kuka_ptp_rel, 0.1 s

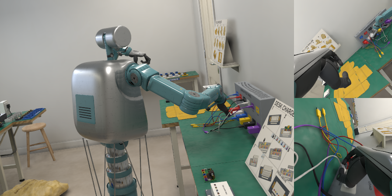R joints 15 63 -16 104 58 -42 -36, 521 -411 870, 39 -31 -87, 67 74 4, 4, tips 17 34 106, 19 60 108, 6 45 63. L joints 71 44 -24 127 78 -91 22, 442 154 1172, 18 -18 -97, -69 68 -26, 13, tips 17 -28 107, 17 -67 108, 6 -44 74. Torso joints 299. Base. Camera -1052 -1556 1424, 64 74 -20, 73 -67 -15

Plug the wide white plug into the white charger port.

R: PTP_REL {A1 0.29, A2 -0.05, A3 -0.15, A4 -0.46, A5 0.39, A6 0.07, A7 -0.50}
R: GRIP(0.0)
